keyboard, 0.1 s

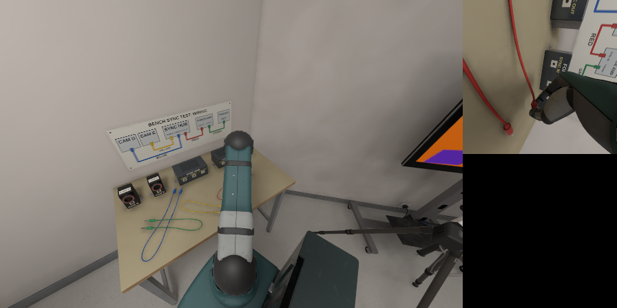R 69 770 754, 59 61 53, -71 7 71, 3, tips 15 32 124, 16 56 126, 6 44 64. Base. Head -53 39. Camera 817, 0 63 77, 100 0 0

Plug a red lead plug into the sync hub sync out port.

> a19 r4 s8 k1 q5 l4 x3 thumb 0 1 0
